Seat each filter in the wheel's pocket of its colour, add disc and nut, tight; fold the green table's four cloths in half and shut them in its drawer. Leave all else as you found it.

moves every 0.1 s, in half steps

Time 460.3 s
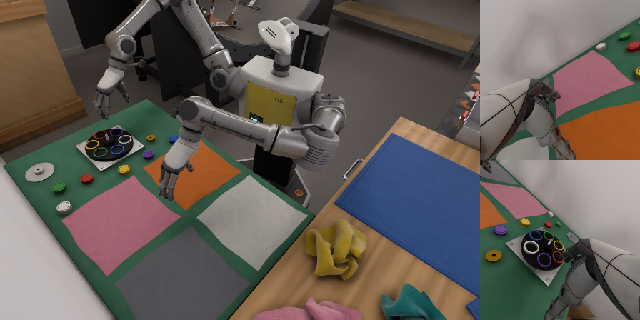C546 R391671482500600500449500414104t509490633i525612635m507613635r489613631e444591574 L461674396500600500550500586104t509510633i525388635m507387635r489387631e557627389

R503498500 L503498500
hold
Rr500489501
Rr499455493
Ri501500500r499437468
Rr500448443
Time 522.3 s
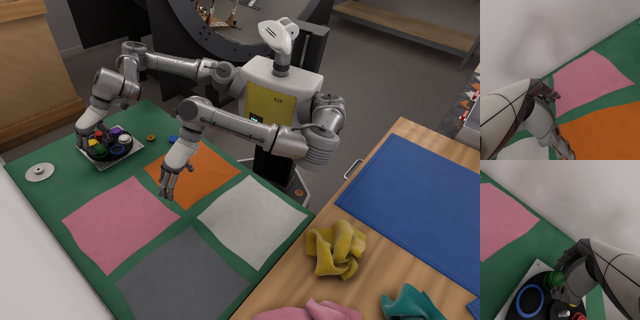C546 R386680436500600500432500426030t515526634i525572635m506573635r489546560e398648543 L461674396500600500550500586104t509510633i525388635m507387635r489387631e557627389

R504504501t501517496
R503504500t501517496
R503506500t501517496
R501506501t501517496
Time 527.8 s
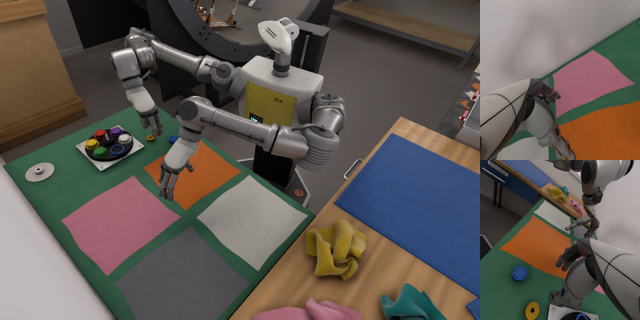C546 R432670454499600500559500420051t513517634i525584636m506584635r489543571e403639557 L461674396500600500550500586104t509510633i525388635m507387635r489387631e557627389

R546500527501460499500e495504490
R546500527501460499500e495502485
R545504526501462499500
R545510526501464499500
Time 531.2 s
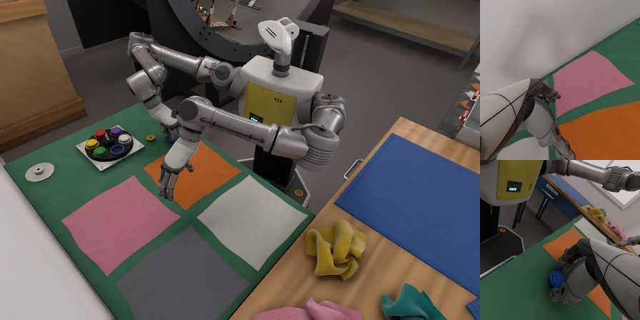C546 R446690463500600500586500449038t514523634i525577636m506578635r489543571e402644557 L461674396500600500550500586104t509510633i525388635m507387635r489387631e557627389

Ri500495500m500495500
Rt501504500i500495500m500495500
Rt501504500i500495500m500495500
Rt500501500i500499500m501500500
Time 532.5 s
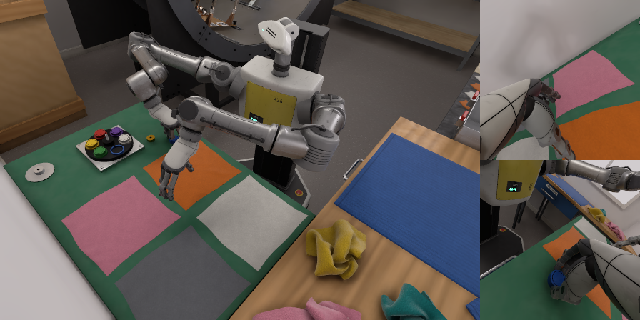C546 R446690463500600500586500449030t515527634i526572636m507573635r489544564e402644557 L461674396500600500550500586104t509510633i525388635m507387635r489387631e557627389

R503484500t502517495r500501497
R501466501t502517496
R501446501t502517496r500501499
R491432495500506500500t502517496r500502499
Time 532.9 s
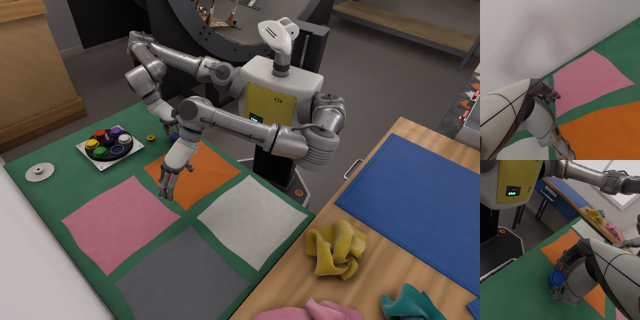C546 R446686463500600500586500449030t515527634i526572636m507573635r489545561e402642557 L461674396500600500550500586104t509510633i525388635m507387635r489387631e557627389

R470430485500520500500t502517496
R446446473500532500500t502517496
R427470464500538500500t502517496
R417490460501540501500t502517496e497502492
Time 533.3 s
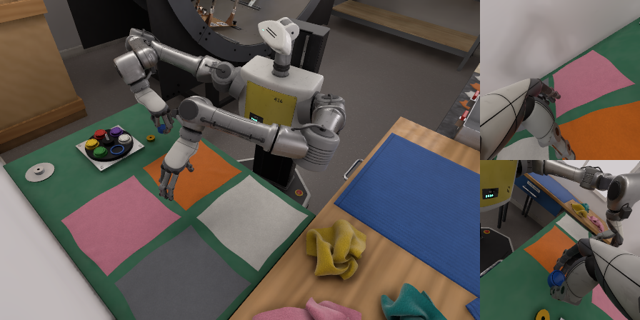C546 R438673459501600500577499436030t515527634i526572636m507573635r489547560e402640556 L461674396500600500550500586104t509510633i525388635m507387635r489387631e557627389

R413500458501540501500t502517496e495506490
R414500457499540501500t502517496e494508483
R415498458499540501500
R415498458500540503500
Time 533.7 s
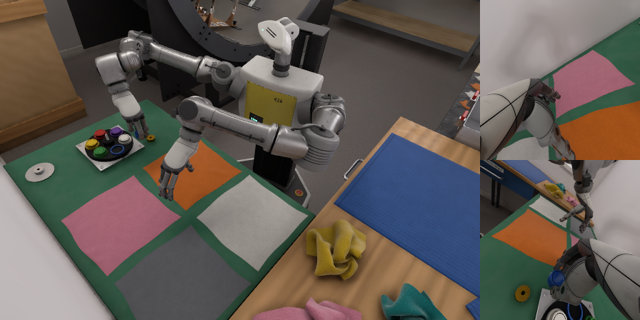C546 R420673450501600500556500417030t515527634i526572636m507573635r489547560e401641554 L461674396500600500550500586104t509510633i525388635m507387635r489387631e557627389

R414500457500538503500
R423510462499534504500
R441524472497522503500
R464532483497512503500
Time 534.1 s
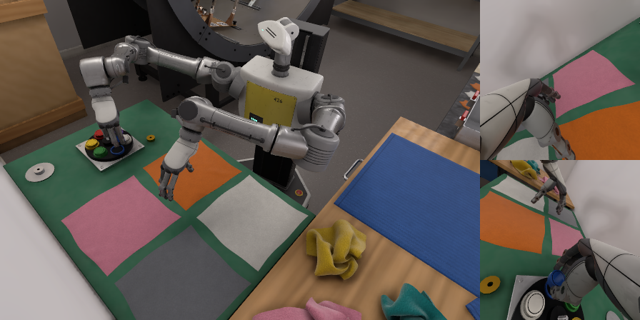C546 R402675442501600500532500405030t515527634i526572636m507573635r489547560e400644549 L461674396500600500550500586104t509510633i525388635m507387635r489387631e557627389

R486532492
R499522499500502503500
hold
hold
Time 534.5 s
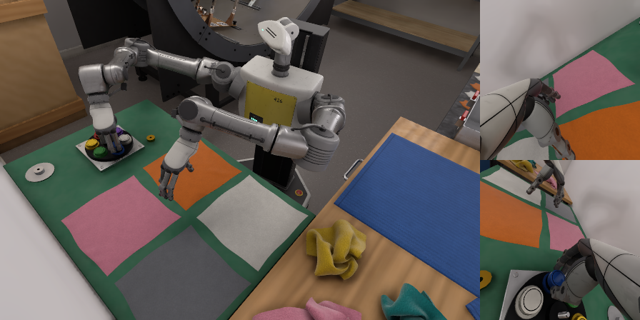C546 R400680440500600500530500405030t515527634i526572636m507573635r489547560e399646549 L461674396500600500550500586104t509510633i525388635m507387635r489387631e557627389

hold
R501500501
R501502501
R501504501
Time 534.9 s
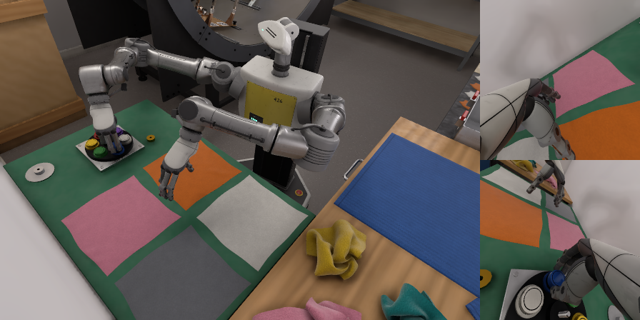C546 R399681440500600500530500405030t515527634i526572636m507573635r489547560e399646549 L461674396500600500550500586104t509510633i525388635m507387635r489387631e557627389

R503504500
R503506500
R504506501
R503504503
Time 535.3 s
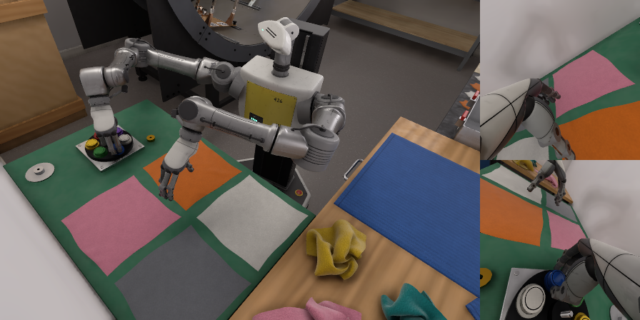C546 R399682440500600500530500405030t515527634i526572636m507573635r489547560e399647549 L461674396500600500550500586104t509510633i525388635m507387635r489387631e557627389

R501502501
R503500500
hold
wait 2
Rt502509499i499495499m500496499
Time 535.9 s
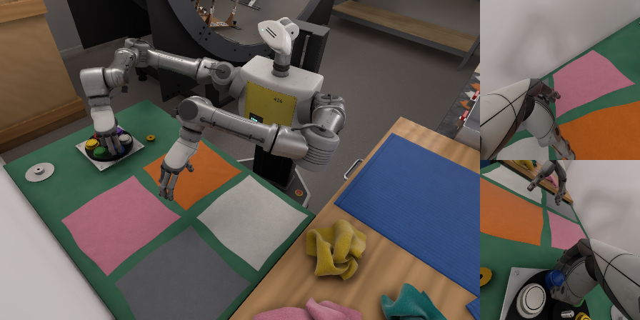C546 R399683440500600500530500405030t515527634i526572636m507573635r489547560e399647549 L461674396500600500550500586104t509510633i525388635m507387635r489387631e557627389

Rt500501500i500499500m500499500
Rt500499500i500501500m500501500
hold
Ri500501500m500501500
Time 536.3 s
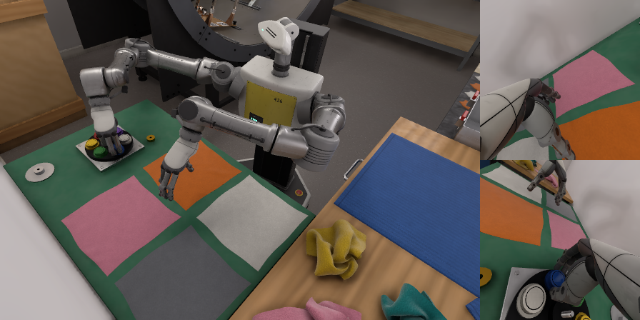C546 R399683440500600500530500405033t514524634i527573636m507575635r489547560e399647549 L461674396500600500550500586104t509510633i525388635m507387635r489387631e557627389

Rt500499500i500501500m500501500
Rt499496500i500506500m500505500
Rt499494500i499508500m500506500r500498505
Rt499497500
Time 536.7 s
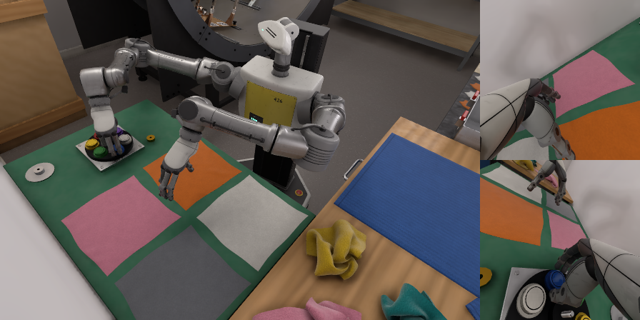C546 R399683440500600500530500405044t514520634i526580636m507580635r489545563e399647549 L461674396500600500550500586104t509510633i525388635m507387635r489387631e557627389

Ri499502500m500502500r500499506
Rt500501500r500499506
Rr500499505
Rr500499504
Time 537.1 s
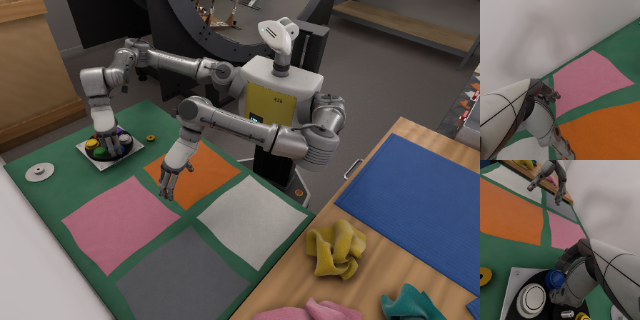C546 R399683440500600500530500405044t514520634i525581636m507581635r489544570e399647549 L461674396500600500550500586104t509510633i525388635m507387635r489387631e557627389

hold
hold
R501496501
R501490501
R503482500
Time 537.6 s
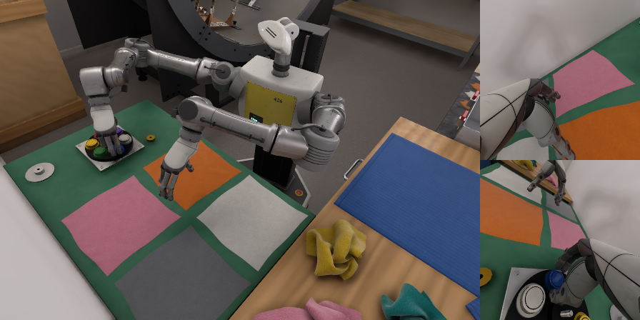C546 R399682441500600500530500405044t514521634i525581636m507581635r489544571e399647549 L461674396500600500550500586104t509510633i525388635m507387635r489387631e557627389

R504476501
R503468500
R500462500
R491456495
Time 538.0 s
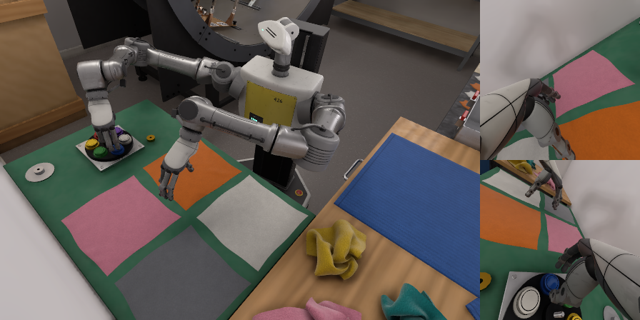C546 R399676440500600500530500405044t514521634i525581636m507581635r489544571e399646548 L461674396500600500550500586104t509510633i525388635m507387635r489387631e557627389

R481456488500502500500
R468468478500516500500
R457482470500530500500e496498472
R450492469500538500500
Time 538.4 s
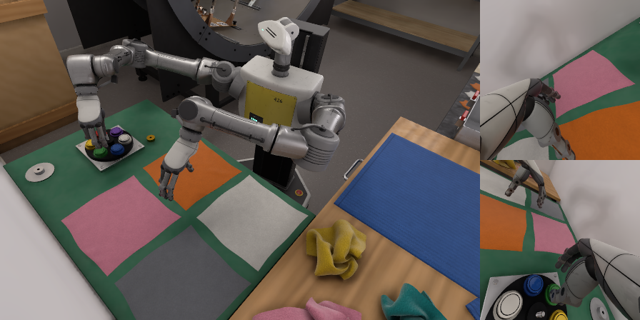C546 R393670436501600500520500402044t514521634i525581636m507581635r489544571e399645543 L461674396500600500550500586104t509510633i525388635m507387635r489387631e557627389

R450496469499540501500
R448498470500540503500
R445498470500540503500
R446498473500540503500
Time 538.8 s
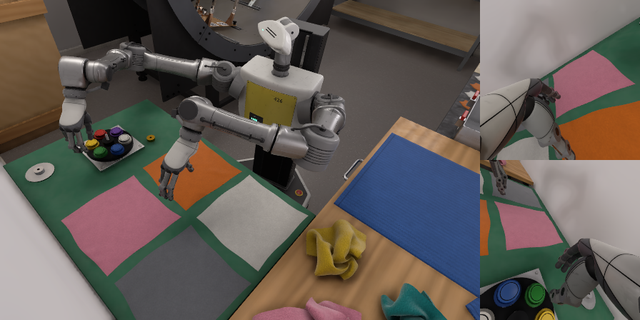C546 R380670429501600501489501401044t514521634i525581636m507581635r489544571e398645537 L461674396500600500550500586104t509510633i525388635m507387635r489387631e557627389

R444498477499540501500
R443498482499540501500
R442498483499540504500
R440500485500540503500
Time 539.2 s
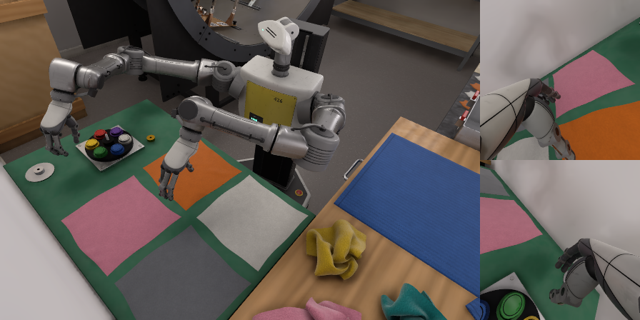C546 R367670425501600500461501408044t514521634i525581636m507581635r489544571e398646531 L461674396500600500550500586104t509510633i525388635m507387635r489387631e557627389

R440498485500540503500
R440498485500540503500
R440498487500540503500
R440498487500540503500
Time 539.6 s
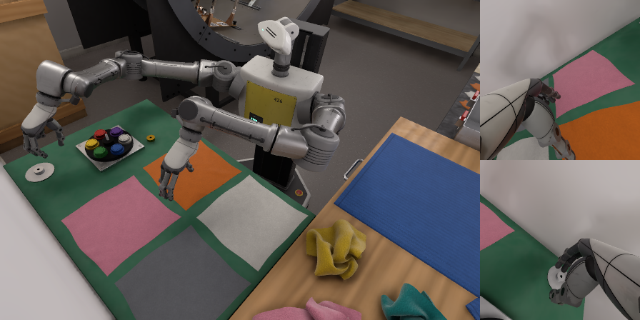C546 R355670422502600500437501422044t514521634i525581636m507581635r489544571e398647522 L461674396500600500550500586104t509510633i525388635m507387635r489387631e557627389

R442500486500540503500
R443506485500540503500
R447516486500536503500
R460528487499524504500e506510459
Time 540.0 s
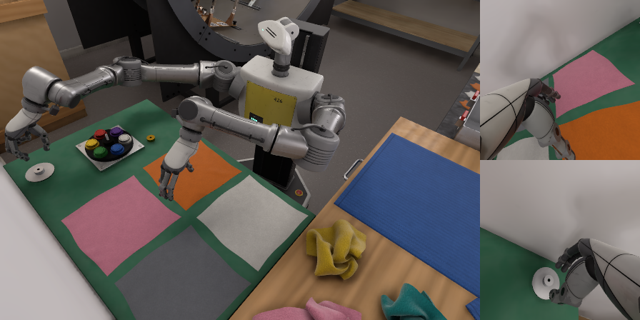C546 R344672419502600500421502439044t514521634i525581636m507581635r489544571e399648512 L461674396500600500550500586104t509510633i525388635m507387635r489387631e557627389

R474540489
R489542495
R494538497
R500530497
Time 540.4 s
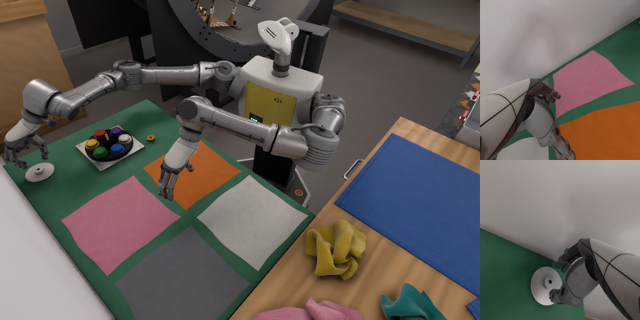C546 R340681417500600500418500443044t514521634i525581636m507581635r489544571e400651510 L461674396500600500550500586104t509510633i525388635m507387635r489387631e557627389

R501524499
R501516499
R503508500500502500500
R503502500
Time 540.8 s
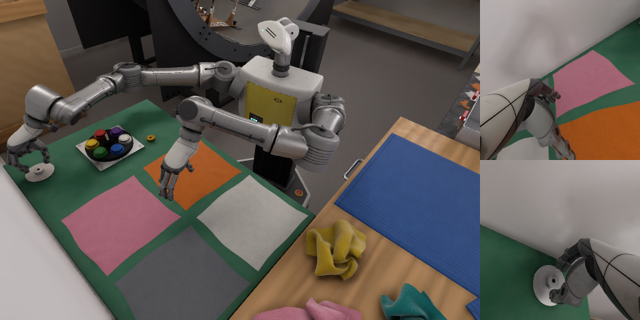C546 R340684417500600500418500443044t514521634i525581636m507581635r489544571e399653510 L461674396500600500550500586104t509510633i525388635m507387635r489387631e557627389

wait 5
R504496501
hold
hold
hold
R503500500
R503504500
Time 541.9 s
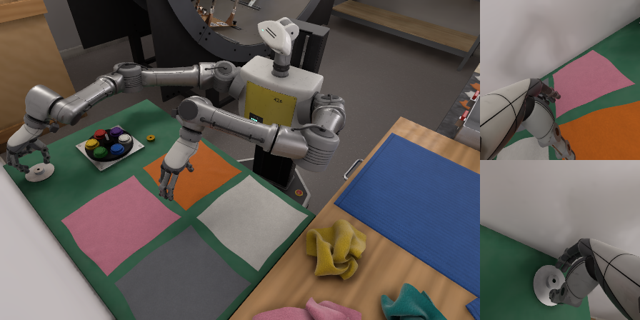C546 R340685417500600500418500443044t514521634i525581636m507581635r489544571e399654510 L461674396500600500550500586104t509510633i525388635m507387635r489387631e557627389

R503510500
R503514503
R503518503
R501516501
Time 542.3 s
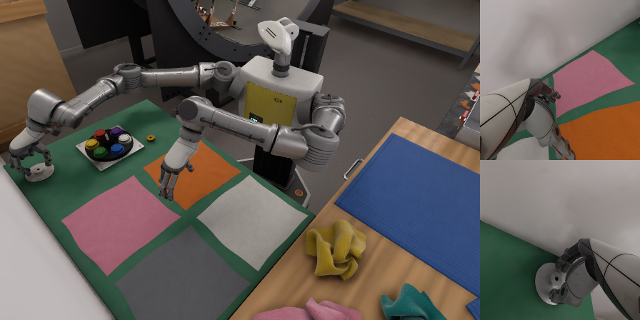C546 R340688417500600500418500443044t514521634i525581636m507581635r489544571e399655511 L461674396500600500550500586104t509510633i525388635m507387635r489387631e557627389

R503512500
R503506500
R503502500
hold
Ri500500499
hold
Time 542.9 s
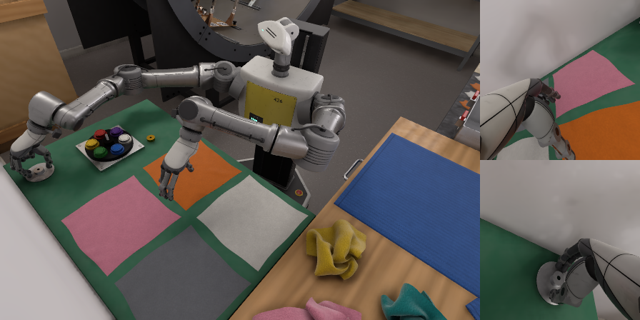C546 R339690417500600500418500443044t514521634i525580635m507581635r489544571e399656510 L461674396500600500550500586104t509510633i525388635m507387635r489387631e557627389

Rt500502500i500497500m500498500
Rt501505500i500496500m500495500
Ri500496500
Rt501505500i500495500m500495500
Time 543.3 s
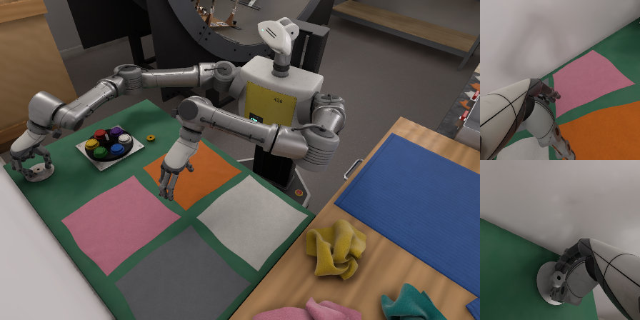C546 R340690417500600500418500443036t514524634i525576635m507576635r489544571e399656510 L461674396500600500550500586104t509510633i525388635m507387635r489387631e557627389

Rt501504500i500496500m500495500
Rt501504500i500496500m500495500
Rt501504500i500495500m500495500
Rt501504500m500495500
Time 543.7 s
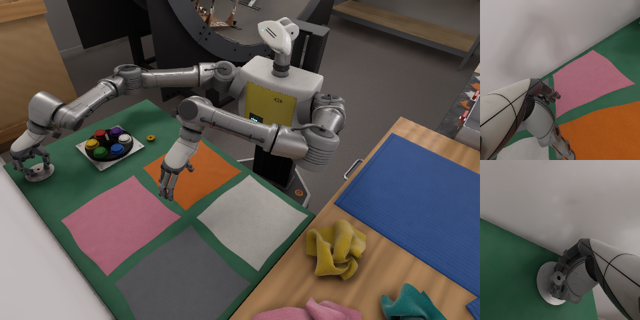C546 R339690416500600500418500443026t515529634i525571635m507571636r489544571e399656510 L461674396500600500550500586104t509510633i525388635m507387635r489387631e557627389

Rt501505500i500495500m499500500
Rt500504499i500498499m499498499
Rt501511497i499495498m499494497r500500498
Rt501518494i499492497m500490496r500500497
Rt501513496i499494498m500492497r500500497
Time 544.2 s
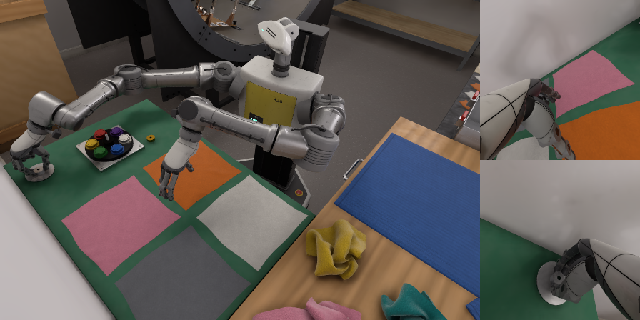C546 R340690417500600500418500443023t515531634i526569635m507570635r489544569e399656510 L461674396500600500550500586104t509510633i525388635m506387635r489387631e557627389

Rt501512497m500493498r500500497
Rt500512497r500500497
Rt500512497r500500497
Rt500512497r500500497
R503496503t500512497r500501497
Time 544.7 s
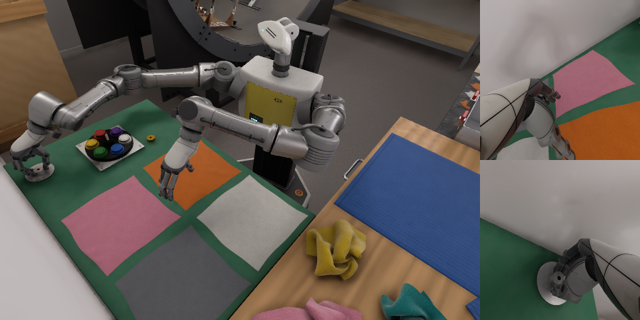C546 R340690416500600500418500443023t515531634i525569635m507570635r489544565e399656510 L461674396500600500550500586104t509510633i525388635m507387635r489387631e557627389

R503490503t500512497r500501497
R504482501t500513497r500501497
R504468501t500513497r500501498
R504456504t500513497
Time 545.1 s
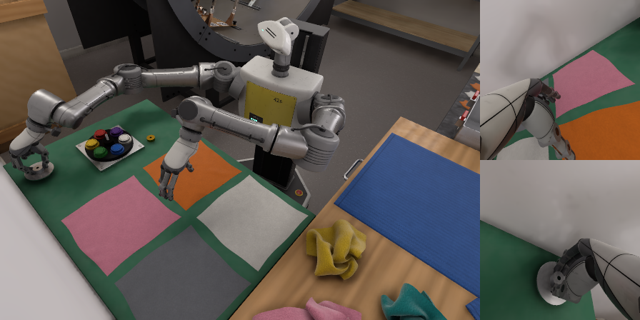C546 R340688417500600500418500443023t515531634i525569635m507570635r489545561e399655510 L461674396500600500550500586104t509510633i525388635m507387635r489387631e557627389

R506440506t500513497r500501499
R509430505500498500500t500514496
R520428514500490500500t500516496i499493499m500492497e503466508
R535436525501482501500t500518494i499492498m500491496
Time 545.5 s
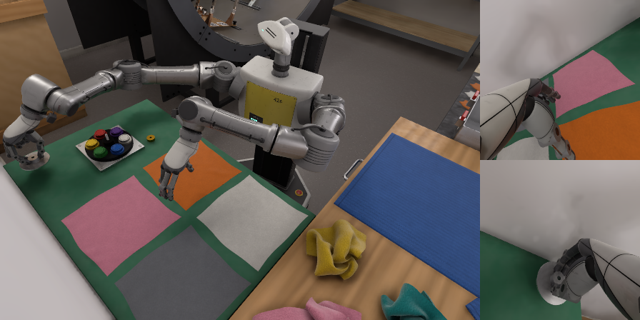C546 R341675418500600500419500441023t515531634i525569635m507570635r489546560e400649511 L461674396500600500550500586104t509510633i525388635m507387635r489387631e557627389

R550454537501476501500t500518494m500490496 L503498503
R562474542500472500500t500518494i499491497
R569490546500470497500t500518494
R572496546500468497500t500518495
